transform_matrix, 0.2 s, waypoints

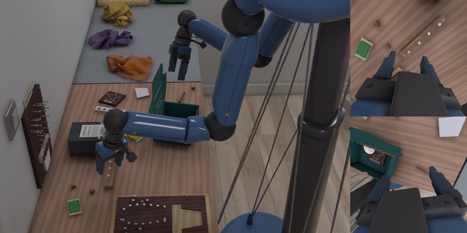R 522 -116 158, 4 29 -96, 82 -55 -14, 94. L 431 423 91, 27 -5 -96, -30 -95 -4, 61. Base. Camera -461 1323 1173, 46 -67 -58, -83 -56 -1
right matrix: 0.567 0.823 0.035 0.522 0.782 -0.552 0.289 -0.116 0.257 -0.136 -0.957 0.158; gripper: 0.094
left matrix: 0.915 -0.299 0.269 0.431 -0.298 -0.954 -0.048 0.423 0.271 -0.036 -0.962 0.091; gripper: 0.061
base: 0.000 0.000 0.000

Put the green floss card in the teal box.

right matrix: 0.567 0.823 0.035 0.522 0.783 -0.552 0.288 -0.115 0.257 -0.136 -0.957 0.158
left matrix: 0.881 -0.416 0.225 0.443 -0.413 -0.909 -0.062 0.476 0.231 -0.038 -0.972 0.085
